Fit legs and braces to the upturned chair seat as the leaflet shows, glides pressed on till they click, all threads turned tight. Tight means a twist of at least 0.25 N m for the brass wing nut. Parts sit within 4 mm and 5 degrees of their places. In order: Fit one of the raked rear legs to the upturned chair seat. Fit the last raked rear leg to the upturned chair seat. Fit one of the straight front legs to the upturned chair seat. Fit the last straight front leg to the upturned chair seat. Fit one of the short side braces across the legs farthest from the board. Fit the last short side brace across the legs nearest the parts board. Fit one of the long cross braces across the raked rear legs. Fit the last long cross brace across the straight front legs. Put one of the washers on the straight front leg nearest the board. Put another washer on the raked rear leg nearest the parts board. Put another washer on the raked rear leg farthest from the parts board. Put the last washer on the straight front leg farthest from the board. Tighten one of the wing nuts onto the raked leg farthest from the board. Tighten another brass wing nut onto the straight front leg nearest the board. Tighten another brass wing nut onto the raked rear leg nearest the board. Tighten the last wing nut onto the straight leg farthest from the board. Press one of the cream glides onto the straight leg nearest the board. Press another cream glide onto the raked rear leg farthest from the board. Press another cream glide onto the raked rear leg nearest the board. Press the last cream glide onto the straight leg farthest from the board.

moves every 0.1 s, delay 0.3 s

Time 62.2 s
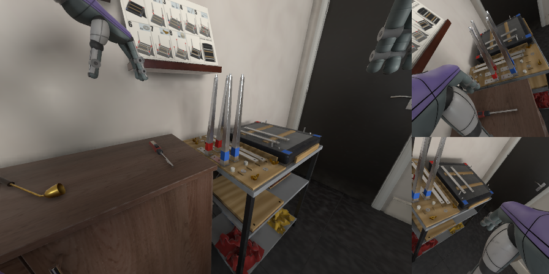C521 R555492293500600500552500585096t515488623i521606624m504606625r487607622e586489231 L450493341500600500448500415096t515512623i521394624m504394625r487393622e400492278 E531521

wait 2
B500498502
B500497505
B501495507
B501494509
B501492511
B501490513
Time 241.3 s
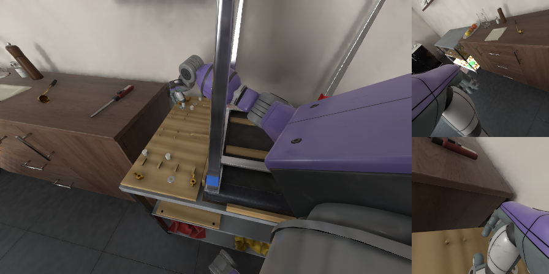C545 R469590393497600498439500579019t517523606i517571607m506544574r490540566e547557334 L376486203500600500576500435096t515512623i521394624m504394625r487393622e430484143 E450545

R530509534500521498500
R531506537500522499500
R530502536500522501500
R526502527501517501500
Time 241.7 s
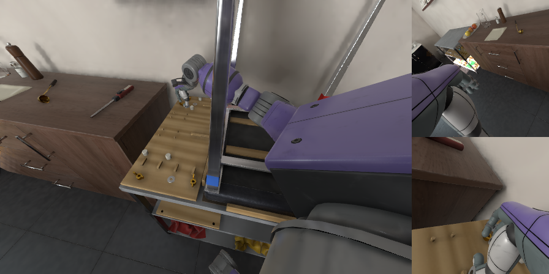C545 R475591399498600499450500587019t517523606i517571607m506544574r490540566e547557335 L375486203500600500576500435096t515512623i521394624m504394625r487393622e430484143 E450545

R520505516501511501500
R511504507
R503501502501502500500
hold
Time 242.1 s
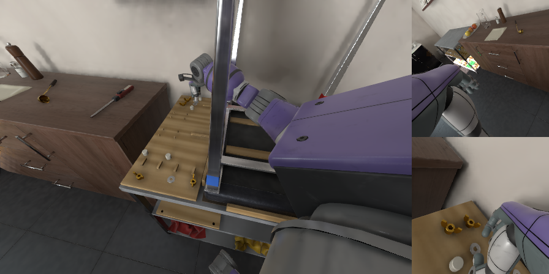C545 R487593413497600498478501597019t517523606i517571607m506544574r490540566e545556335 L375486203500600500576500435096t515512623i521394624m504394625r487393622e430484143 E450545

R500501500500500500500
R500501500
R499501500
R493506500501500500500
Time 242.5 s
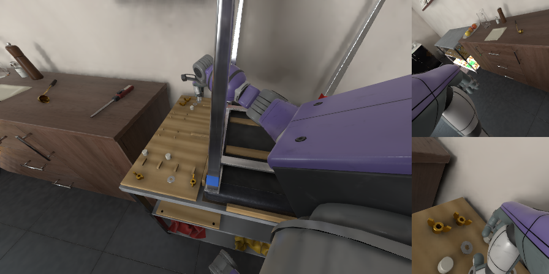C545 R490594415497600500483500598019t517523606i517571607m506544574r490540566e546556335 L375486203500600500576500435096t515512623i521394624m504394625r487393622e430484143 E450545

R488511501501500501500
R490514501
R496513501
R500511500
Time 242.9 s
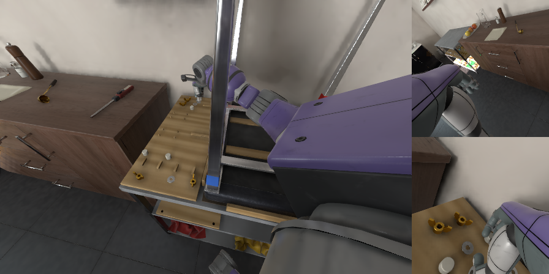C545 R489595415497600500482500598019t517523606i517571607m506544574r490540566e545556335 L375486203500600500576500435096t515512623i521394624m504394625r487393622e430484143 E450545

R501508500501500500500
R500506500
R500505500
hold
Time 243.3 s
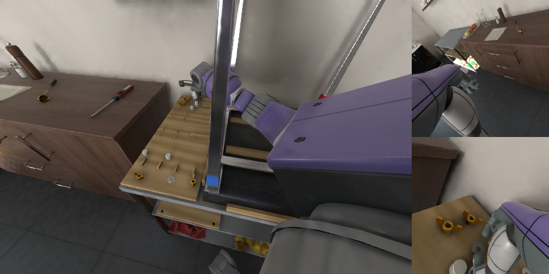C545 R487600415496600500482499598019t517523606i517571607m506544574r490540566e542558334 L375486203500600500576500435096t515512623i521394624m504394625r487393622e430484143 E450545

hold
Rt501504500i500495500
hold
L500500500
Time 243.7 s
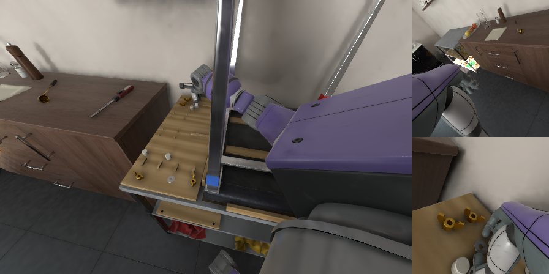C545 R487602415496600501482498598019t516524606i517571607m506544574r490540566e543559334 L375486203500600500576500435096t515512623i521394624m504394625r487393622e430484143 E450545

Rt500502501i500495501
hold
Rt500502500i500495500
Rt501503500i501495500
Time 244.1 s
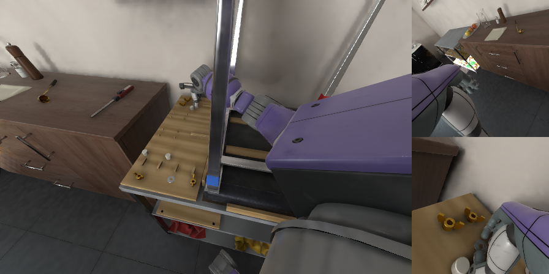C545 R487602415496600501482498598013t517527606i517566607m506544574r490540566e543559334 L375486203500600500576500435096t515512623i521394624m504394625r487393622e430484143 E450545

Rt501504500i501495500
Rt500500499i500499499
Rt500503498i500497498m500500498r500500498
Rm500500497r500500497
Rt500504499i501495498m500500497r500500497
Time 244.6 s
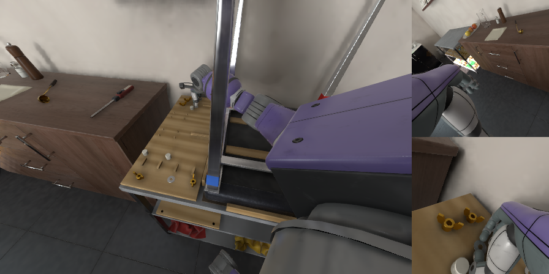C545 R487601415496600501482498598009t517529607i518561609m506544574r490540566e543559334 L375486203500600500576500435096t515512623i521394624m504394625r487393622e430484143 E450545

Rm500500497r500500497
Rm500500497r500500497
hold
Rm500500497r500501497
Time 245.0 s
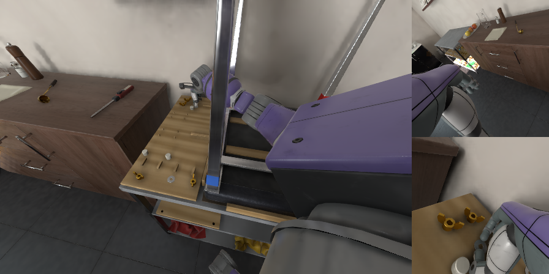C545 R487602415496600501482498598009t518529607i518562608m506544571r490541562e543559334 L375486203500600500576500435096t515512623i521394624m504394625r487393622e430484143 E450545

hold
R500497500m500500497
R500491500
R501485499
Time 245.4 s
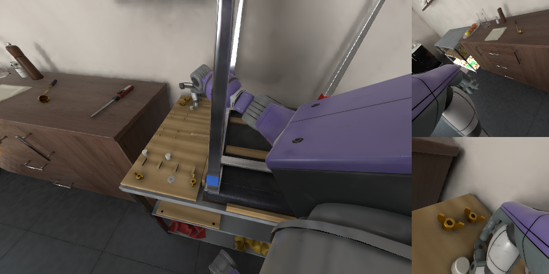C545 R487602415496600501482498598009t518530607i518562608m507544567r490541559e543559334 L375486203500600500576500435096t515512623i521394624m504394625r487393622e430484143 E450545

R504481495
R509480489
R514481481500501500500
R520481472500504501500
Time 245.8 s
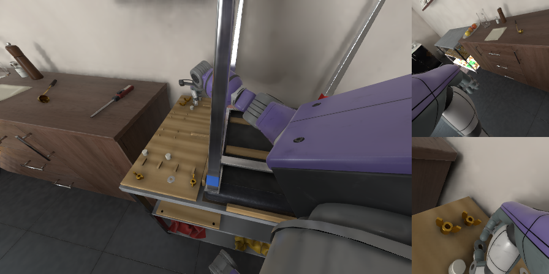C545 R487597415496600501482498598008t518530607i518562608m507544565r490542558e543558334 L375486203500600500576500435096t515512623i521394624m504394625r487393622e430484143 E450545

R526479463500508501500
R530478458500513501500
R534476455499518500500e544474492
R536475457499521500500
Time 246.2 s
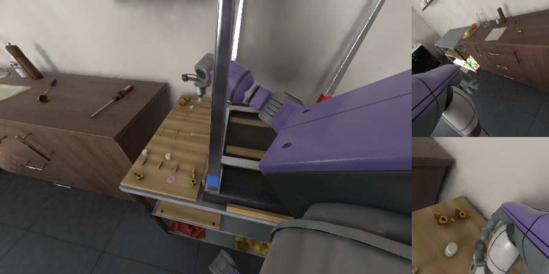C545 R494589405495600502486497599008t518529607i518562608m507544565r490542558e555556333 L375486203500600500576500435096t515512623i521394624m504394625r487393622e430484143 E450545

R539473460498523499500
R540476466497524499500
R540480475497522499500
R536488484497518499500e519429487
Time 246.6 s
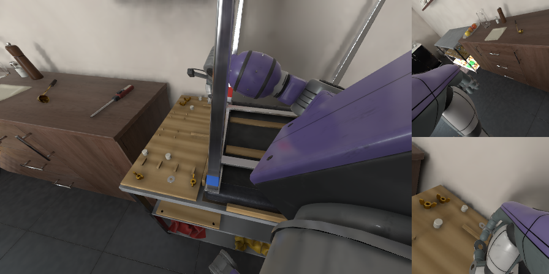C545 R508579387495600504512496599008t518529607i518562608m507544565r490542558e573546330 L375486203500600500576500435096t515512623i521394624m504394625r487393622e430484143 E450545

R531495490497513500500e513438485
R523502495498509500500e508464488
R515507499499505500500
R508509500
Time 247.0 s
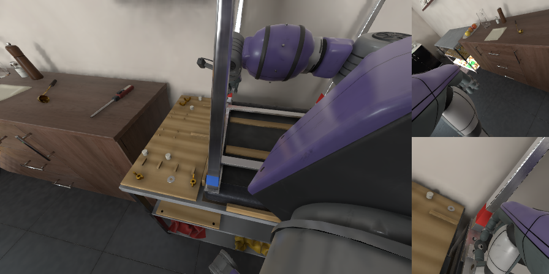C545 R523572378497600503540499592008t518529607i518562608m507544565r490542558e584522325 L376486203500600500576500435096t515512623i521394624m504394625r487393622e430484143 E450545

hold
hold
hold
hold
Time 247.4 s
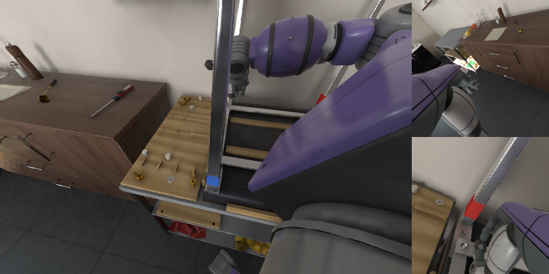C545 R529575377497600501546500589008t518529607i518562608m507544565r490542558e586512321 L375486203500600500576500435096t515512623i521394624m504394625r487393622e430484143 E450545

R496502503
R491504506
R489506507
R491505506
R495505504
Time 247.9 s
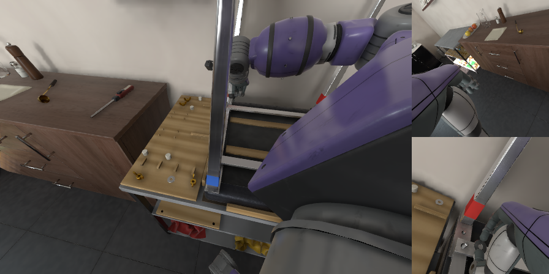C545 R528574377497600502545500589008t518529607i518562608m507544565r490542558e586513322 L375486203500600500576500435096t515512623i521394624m504394625r487393622e430484143 E450545

R498504501
R500503500
hold
hold
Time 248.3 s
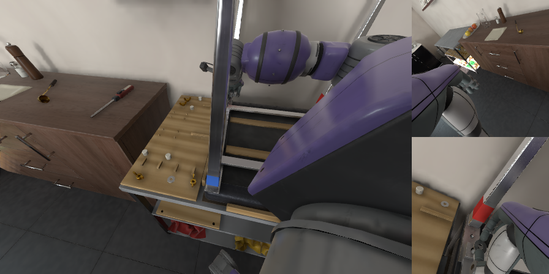C545 R525577380497600501545500589008t518529607i518562608m507544565r490542558e584524325 L375486203500600500576500435096t515512623i521394624m504394625r487393622e430484143 E450545

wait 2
R499500501
R499501501
R500502501
R500502500
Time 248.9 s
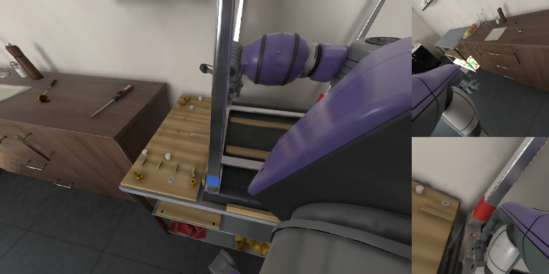C545 R525577380497600501545500589008t518529607i518562608m507544565r490542558e584524325 L375486203500600500576500435096t515512623i521394624m504394625r487393622e430484143 E450545

R500501500
R500501500
hold
R501501500
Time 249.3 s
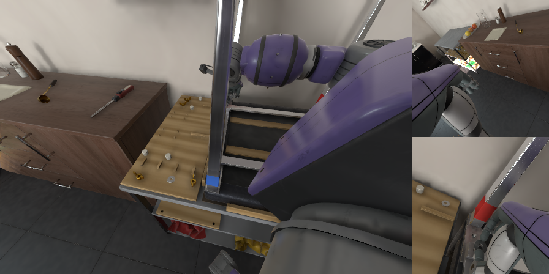C545 R524578380497600501545500589008t518529607i518562608m507544565r490542558e583525326 L375486203500600500576500435096t515512623i521394624m504394625r487393622e430484143 E450545

R501501500
R500502500
R499503500
R500500500
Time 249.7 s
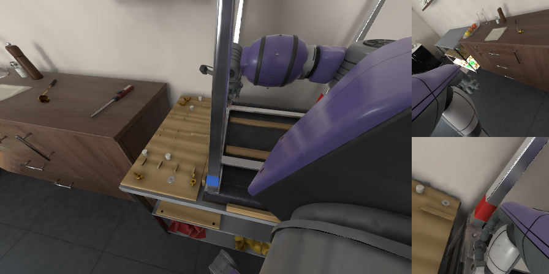C545 R525578380497600502546500589008t518529607i518562608m507544565r490542558e584525326 L375486203500600500576500435096t515512623i521394624m504394625r487393622e430484143 E450545

Rt499504497i501495498m500501499r500501499
hold
hold
hold
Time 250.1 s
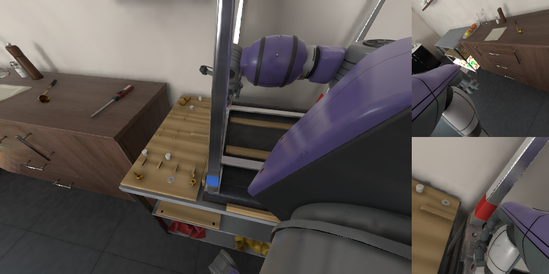C545 R525579380497600501545500589008t518530607i518562608m507544565r490542558e583525326 L375486203500600500576500435096t515512623i521394624m504394625r487393622e430484143 E450545

hold
hold
hold
R500501500
